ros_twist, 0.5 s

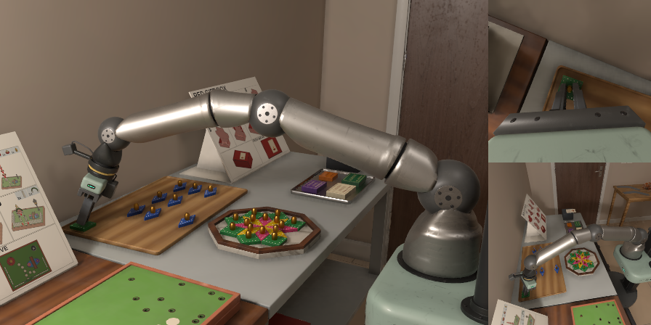R 814 205 31, 34 18 -92, 46 -89 0, 12. Camera -93 1085 526, 46 -84 -28, -88 -48 1

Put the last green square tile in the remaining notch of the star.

twist: {linear: {x: -0.070, y: -0.030, z: 0.074}, angular: {x: 0.00, y: 0.01, z: 0.15}}
gripper: {position: 0.000}
